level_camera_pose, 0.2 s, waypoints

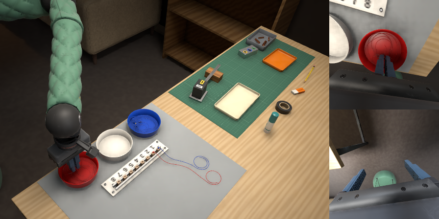R -502 668 183, 0 100 0, -60 0 -80, 110. L -206 788 502, 0 100 0, -66 0 -75, 5. Camera 819, 7 71 70, 100 -9 0
R374667296500600500440500420110 L449697376500600500434500425005

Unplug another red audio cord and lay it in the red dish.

L448697376500600500434500425000
